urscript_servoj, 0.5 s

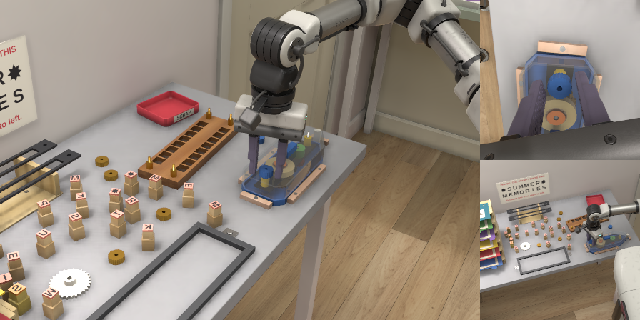R joints 32 109 -82 122 -70 87 -29, 576 210 57, 0 0 -100, 87 49 0, 33. Torso joints 486. Camera 60 888 602, 55 -65 -53, -74 -67 5
servoj([0.5596, 1.8959, -1.4253, 2.1255, -1.2214, 1.5197, -0.4975])
rq_move(178)
set_torso([0.486])

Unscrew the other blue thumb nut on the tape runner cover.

servoj([0.5643, 1.8974, -1.4265, 2.1266, -1.2178, 1.5105, 0.5818])
